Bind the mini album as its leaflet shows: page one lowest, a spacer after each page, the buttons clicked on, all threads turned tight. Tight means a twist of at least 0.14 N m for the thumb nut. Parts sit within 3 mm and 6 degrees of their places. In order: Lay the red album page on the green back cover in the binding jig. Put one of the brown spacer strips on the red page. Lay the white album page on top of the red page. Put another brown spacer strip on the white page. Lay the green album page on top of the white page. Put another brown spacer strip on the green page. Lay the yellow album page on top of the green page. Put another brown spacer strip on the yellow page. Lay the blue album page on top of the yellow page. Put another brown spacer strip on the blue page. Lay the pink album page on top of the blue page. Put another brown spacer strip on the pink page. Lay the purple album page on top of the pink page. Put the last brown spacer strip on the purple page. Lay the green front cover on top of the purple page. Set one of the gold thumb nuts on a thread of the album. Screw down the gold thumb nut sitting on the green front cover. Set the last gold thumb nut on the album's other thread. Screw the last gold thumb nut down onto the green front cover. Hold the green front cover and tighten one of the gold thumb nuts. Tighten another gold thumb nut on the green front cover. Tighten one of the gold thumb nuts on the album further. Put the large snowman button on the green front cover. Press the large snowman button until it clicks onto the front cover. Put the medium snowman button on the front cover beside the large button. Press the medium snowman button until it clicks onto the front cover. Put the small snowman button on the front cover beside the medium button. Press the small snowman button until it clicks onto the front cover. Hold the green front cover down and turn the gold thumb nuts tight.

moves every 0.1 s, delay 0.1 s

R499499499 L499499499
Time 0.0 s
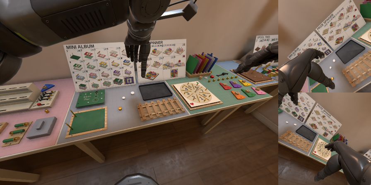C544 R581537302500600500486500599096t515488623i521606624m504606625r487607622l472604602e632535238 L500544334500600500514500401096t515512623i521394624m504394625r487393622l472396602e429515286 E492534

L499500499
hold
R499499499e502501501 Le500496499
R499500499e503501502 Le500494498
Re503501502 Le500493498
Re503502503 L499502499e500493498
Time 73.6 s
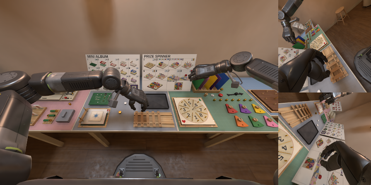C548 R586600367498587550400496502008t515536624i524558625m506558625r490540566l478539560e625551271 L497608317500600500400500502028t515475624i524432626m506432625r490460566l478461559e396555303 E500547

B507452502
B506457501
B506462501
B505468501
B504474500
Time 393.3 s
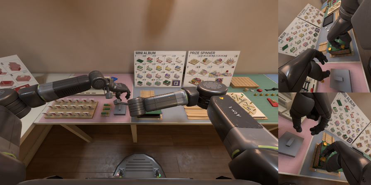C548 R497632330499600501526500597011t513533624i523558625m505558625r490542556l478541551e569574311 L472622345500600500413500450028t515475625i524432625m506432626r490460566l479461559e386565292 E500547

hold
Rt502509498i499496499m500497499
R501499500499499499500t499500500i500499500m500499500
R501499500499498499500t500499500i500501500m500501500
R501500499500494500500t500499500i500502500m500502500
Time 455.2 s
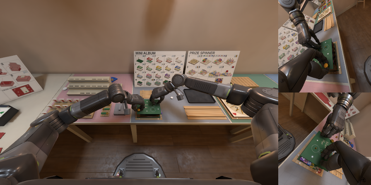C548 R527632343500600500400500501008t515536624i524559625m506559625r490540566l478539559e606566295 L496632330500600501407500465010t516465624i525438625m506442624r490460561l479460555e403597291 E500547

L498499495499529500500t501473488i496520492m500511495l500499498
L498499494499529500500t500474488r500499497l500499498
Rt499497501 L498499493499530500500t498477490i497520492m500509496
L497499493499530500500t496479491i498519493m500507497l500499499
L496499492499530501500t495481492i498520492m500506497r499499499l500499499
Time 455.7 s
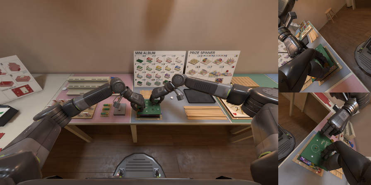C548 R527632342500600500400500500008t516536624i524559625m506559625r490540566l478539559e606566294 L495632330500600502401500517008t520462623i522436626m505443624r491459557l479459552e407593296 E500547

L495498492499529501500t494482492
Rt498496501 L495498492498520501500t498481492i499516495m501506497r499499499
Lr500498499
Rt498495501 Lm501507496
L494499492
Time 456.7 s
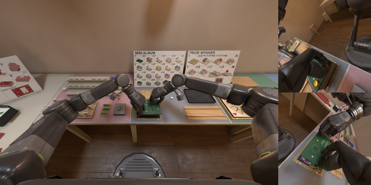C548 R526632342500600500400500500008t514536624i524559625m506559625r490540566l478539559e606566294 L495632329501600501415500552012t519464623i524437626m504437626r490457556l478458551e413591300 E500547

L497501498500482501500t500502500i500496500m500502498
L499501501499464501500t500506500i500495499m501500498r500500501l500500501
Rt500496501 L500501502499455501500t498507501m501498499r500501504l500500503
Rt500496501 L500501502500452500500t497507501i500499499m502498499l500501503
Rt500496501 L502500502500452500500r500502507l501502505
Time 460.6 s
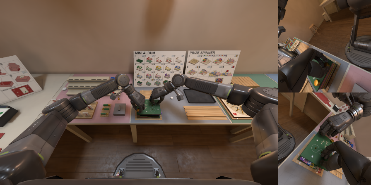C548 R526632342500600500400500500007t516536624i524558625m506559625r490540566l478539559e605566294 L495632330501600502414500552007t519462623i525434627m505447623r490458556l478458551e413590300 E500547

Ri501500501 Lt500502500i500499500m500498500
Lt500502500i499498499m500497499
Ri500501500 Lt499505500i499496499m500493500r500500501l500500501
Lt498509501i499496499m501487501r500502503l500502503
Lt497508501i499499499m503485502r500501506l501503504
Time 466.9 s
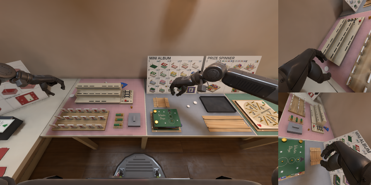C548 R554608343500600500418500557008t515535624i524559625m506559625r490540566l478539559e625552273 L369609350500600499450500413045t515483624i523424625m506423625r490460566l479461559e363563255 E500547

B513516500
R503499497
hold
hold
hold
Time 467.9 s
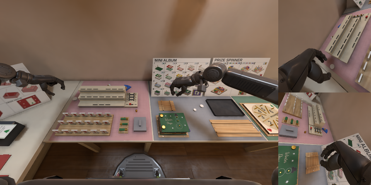C548 R554608343500600500418500557008t515535624i524559625m506559625r490540566l478539559e626553273 L369608350500600499450500413045t515483624i523424625m506423625r490460566l479461559e363563254 E500547

L501498513
L500498527
L501498534501500500500
L501501532
L501515519
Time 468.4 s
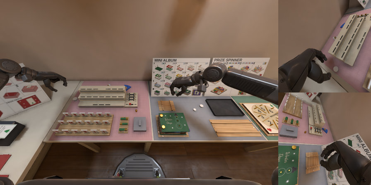C548 R554608343500600500418500557008t515535624i524559625m506559625r490540566l478539559e626553273 L369608361500600500450500413045t515483624i523424625m506423625r490460566l479461559e369568268 E500547

L501530505
L500538499
L500535498
L501522499
L501507499
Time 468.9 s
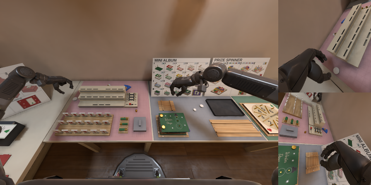C548 R554608343500600500418500557008t515535624i524559625m506559625r490540566l478539559e626553273 L369623364500600500450500413045t515483624i523423625m506423625r490460566l479461559e371573270 E500547

hold
hold
L500498499
hold
L500506499
L500519499
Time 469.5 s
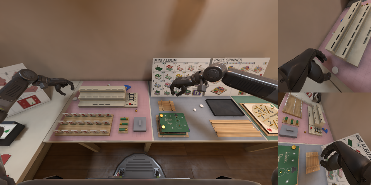C548 R554608343500600500418500557008t515535624i524559625m506559625r490540566l478539559e626553273 L368626364500600500450500413045t515483624i523423625m506423625r490460566l479461559e372575270 E500547

L500529500
L500532500
L500524499e504507505
L500510499
L500500499500499501500
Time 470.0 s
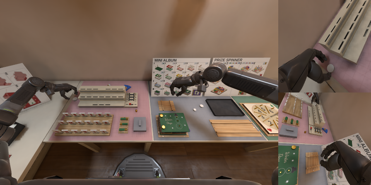C548 R554608343500600500418500557008t515535624i524559625m506559625r490540566l478539559e626553273 L368640364500600500450500414045t515483624i523423625m506423625r490460566l479461559e374579272 E500547

hold
L501498499500500500500
L500501499
L501507499
L501511499
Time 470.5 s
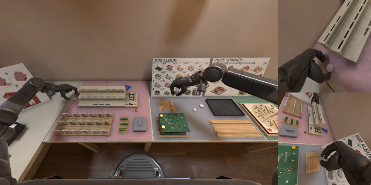C548 R554608343500600500418500557008t515535624i524559625m506559625r490540566l478539559e626553273 L368640364500600500450500413045t515483624i523423625m506423625r490460566l479461559e374579272 E500547

L501512499
L501511499
L501511499
L500507499
hold
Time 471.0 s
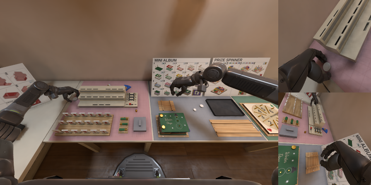C548 R554608343500600500418500557008t515535624i524559625m506559625r490540566l478539559e626553273 L368647364500600500450500413045t515483624i523423625m506423625r490460566l479461559e376582273 E500547

L500499500
hold
hold
Lt499494500i500505500m500505500
hold
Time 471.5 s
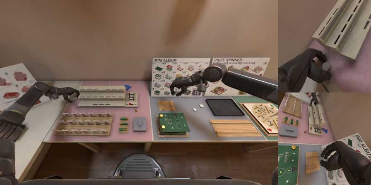C548 R554608343500600500418500557008t515535624i524559625m506559625r490540566l478539559e625553273 L368648364500600500450500413043t515482624i523424625m506424625r490460566l479461559e376583273 E500547

Li500505500m500505500
Lt500495500i500505500m500505500
L501500499i500505500m500505500
Lt500496500i500505500m500505500
Lt500495500i500505500m500505500
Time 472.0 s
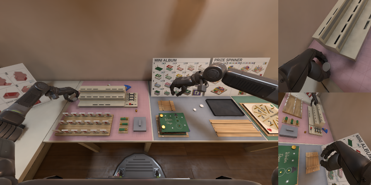C548 R554608343500600500418500557008t515535624i524559625m506559625r490540566l478539559e625553273 L368648364500600500450500413030t515477625i524432626m506432625r490460566l479461559e376583273 E500547

Lt501498500i500501500m500501500
Lt501492498i500503499m500502499r500499499l500500499
Lt501487497i499504498m500504498r500500497l500500497
L500497499t502486496i499506498m500505497l501500497
L500491499t501486497i499507498m500506498r500500497
L500479500r500500497l501499498
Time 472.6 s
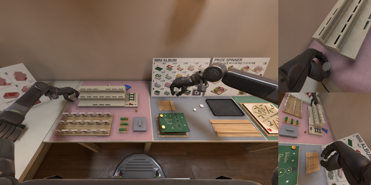C548 R554608343500600500418500557008t515535624i524559625m506559625r490540566l478539559e626553273 L368646364500600500450500413027t515475624i524433625m506433625r490460563l479461556e376582273 E500547

L501466500r500500497l500500498
L501459499m500507498r500500497l500500498
L501457499r500500497l500500498
L501457499
L500457499r500499498l500499498
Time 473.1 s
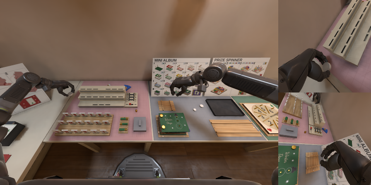C548 R554608343500600500418500557008t515535624i524559625m506559625r490540566l478539559e626553273 L368626364500600500451500413027t515475624i524433625m507433625r491460559l479460553e372575270 E500547

L501457499e494481500
L500457499e496482501
L501466491r499499499l500499499
L501483477
L501495468
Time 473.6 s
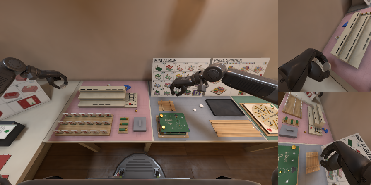C548 R554608343500600500418500557008t515535624i524559625m506559625r490540566l478539559e625553273 L368609362500600500450500413027t515475624i524433625m507433625r490459557l478459552e369568268 E500547

L500497466r500499499l500499499
L512497472500502499500
L535498483499506499500
L551500492499508500500
L554500495500509500500
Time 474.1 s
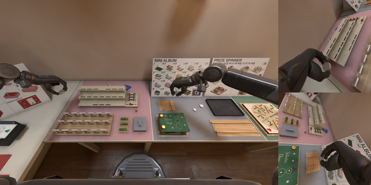C548 R554608343500600500418500557008t515535624i524559625m506559625r490540566l478539559e626553273 L378608349500600500446500416027t515475624i524433625m507433625r490458556l478458551e363563253 E500547

L554499494500509500500
L553499494500509500500
L553499494500509499500
L554499494500509499500e505505515
L553498494500509500500
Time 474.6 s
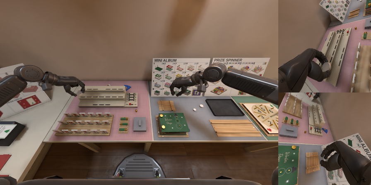C548 R554608343500600500418500557008t515535624i524559625m506559625r490540566l478539559e626553273 L410608345500600500431500428027t515475624i524433625m507433625r490458556l478458551e364566258 E500547

L553498494500509500500
L554499493500509499500
L553499493500509499500
L553499494500509500500
L553499494500509500500
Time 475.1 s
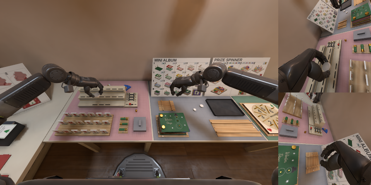C548 R554608343500600500418500557008t515535624i524559625m506559625r490540566l478539559e625553273 L439608342500600500420500440027t515475624i524433625m507433625r490458556l478458551e371572270 E500547

L553499493500509500500
L553499493500509500500
L553499494500509500500
L553499493500509499500e529507531
L552499493500508499500e531505530
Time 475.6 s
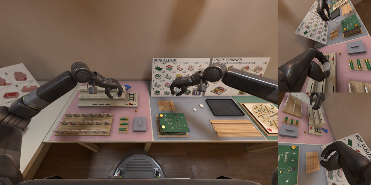C548 R553608343500600500418500557008t515535624i524559625m506559625r490540566l478539559e625553273 L468608339500600500411500455027t515475624i524433625m507433625r490458556l478458551e384578286 E500547

L552499493501508500500e534505530
L553499493501509500500
L553498494500509499500
L552499493500509499500
L552499493500509500500
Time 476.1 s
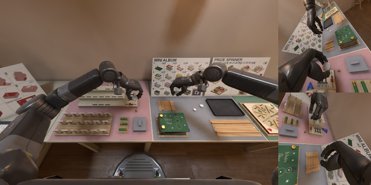C548 R553608343500600500418500557008t515535624i524559625m506559625r490540566l478539559e625552273 L494608336500600500405500468027t515475624i524433625m507433625r490458556l478458551e400581299 E500547

L552499493501509500500
L552498493501509499500
L540498494500506499500
L517499497
L502499499501501499500t502487497r500499499
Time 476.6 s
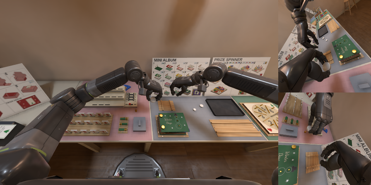C548 R553608343500600500418500557008t515535624i524559625m506559625r490540566l478539559e624552273 L519608333499600499402499482027t515475624i524433625m507433625r490458556l478458551e423581309 E500547

L497499499
L498499499500500500500
hold
hold
hold
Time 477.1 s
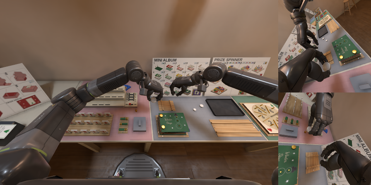C548 R553608343500600500418500557008t515535624i524559625m506559625r490540566l478539559e625552273 L519608333500600500402500483027t515475624i524433625m507433625r490457555l478458550e424581309 E500547

hold
L498498499
hold
hold
hold
B498497500
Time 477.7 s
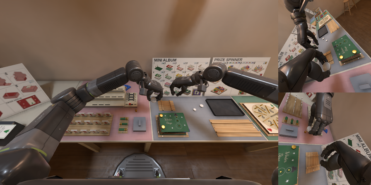C548 R553608343500600500418500557008t515535624i524559625m506559625r490540566l478539559e625552273 L519607333500600500402500482027t515475624i524433625m507433625r490457555l478458550e423581309 E500547

B492489500
B484478500
B475467500
B469459500
B466454501
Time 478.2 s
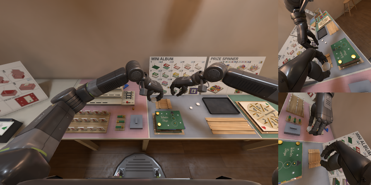C549 R554608342500600500418501557008t515535624i524559625m506559625r490540566l478539559e627552270 L519608332500600500402500482027t515475624i524433625m507433625r490457555l478458550e425581307 E500547

B465452501
B467455500
B471460500
B476468500
B484478500
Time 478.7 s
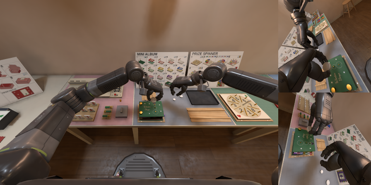C548 R553608343500600500418500557008t515535624i524559625m506559625r490540566l478539559e625552272 L518607333499600500402499482027t515475624i524433625m507433625r490457555l478458550e423581308 E500547

B493490500
hold
hold
hold
hold
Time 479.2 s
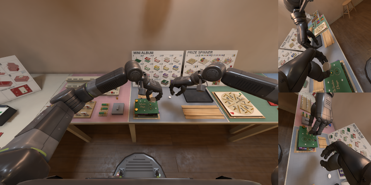C548 R552608343500600500418500557008t515535624i524559625m506559625r490540566l478539559e625552273 L518607333500600500402500482027t515475624i524433625m507433625r490457555l478458550e423581308 E500547

L503498497
hold
hold
hold
Lt500487497
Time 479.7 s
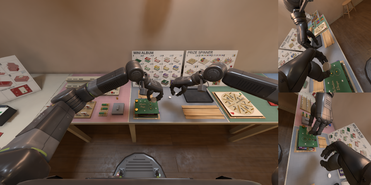C548 R553608343500600500418500557008t515535624i524559625m506559625r490540566l478539559e625552273 L518607333500600500402500483027t515475624i524433625m507433625r490457555l478458550e423581309 E500547

R499500499 L499500499
R497515497 L499514498
R495533495 L497532497
R495528495 L496542498
R497511498 L496542498
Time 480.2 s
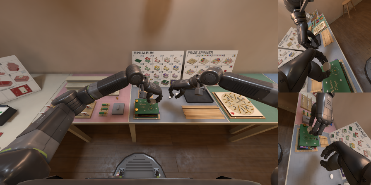C548 R552617342500600499418500557008t515535624i524559625m506559625r490540566l478539559e624556274 L518617333500600500402500482027t515475624i524433625m507433625r490457555l478458550e422587306 E500547

L497529498
L498510499
hold
hold
hold
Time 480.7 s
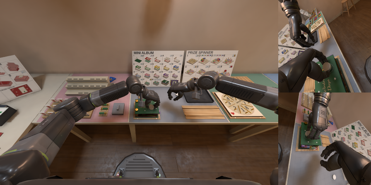C548 R552618342500600500418500557008t515535624i524559625m506559625r490540566l478539559e624556274 L517627333500600500402500483027t515475624i524433625m507433625r490457555l478458550e421591304 E500547

hold
R498498499
R497498499
hold
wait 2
L499504499
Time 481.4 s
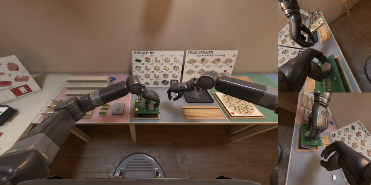C548 R551618342500600500418500557008t515535624i524559625m506559625r490540566l478539559e624556274 L517627333500600500402500483027t515475624i524433625m507433625r490457555l478458550e421591304 E500547

L499508499
L499507499
L499504499
L499504499
L499504499
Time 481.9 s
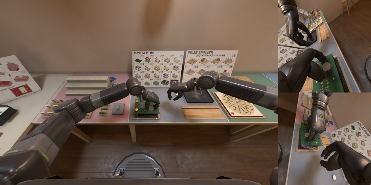C548 R551618342500600500418500557008t515535624i524559625m506559625r490540566l478539559e624556274 L517631333500600500402500483027t515475624i524433625m507433625r490457555l478458550e421593303 E500547

hold
hold
hold
Lt501493499i499503500m500504499
Lt500501500i500501500m500501500
Li500499500m500499500
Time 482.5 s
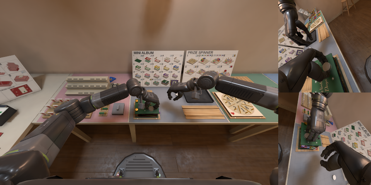C548 R551618342500600500418500557008t515535624i524559625m506559625r490540566l478539559e624556274 L517631333500600500402500483028t515476624i524433625m507433625r490457555l478458550e421593302 E500547

Lt500501500i500498500m500498500
Lt500501500i500497500m500497500
Lt500502500i500497500m500497500
Lt500505500i500495500m500494500r500501504l500502503
Lt500504500i500495500l500501503
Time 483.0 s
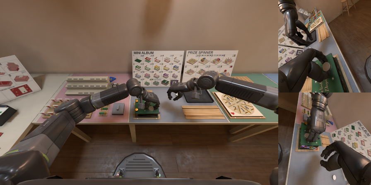C548 R551618342500600500418500557008t515535624i524559625m506559625r490540566l478539559e624556274 L517631333500600500402500483034t514479624i524429625m507429625r490457556l478458551e421593302 E500547

Lm500496500r500502507l501502506
Lr500501504l501501503
Lr500500502
Lr500500502l500500502
L499496500
L499493500
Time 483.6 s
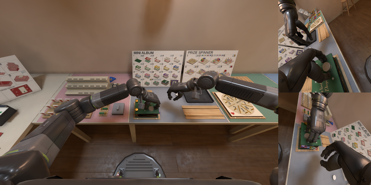C548 R551618342500600500418500557008t515535624i524559625m506559625r490540566l478539559e624556274 L517631333500600500402500483042t514482624i524425625m507425626r490459563l478460557e421593303 E500547

L499491499r500500502l500500502
L499491499
L506493500
L519496502r500501501l501501501
L522500502
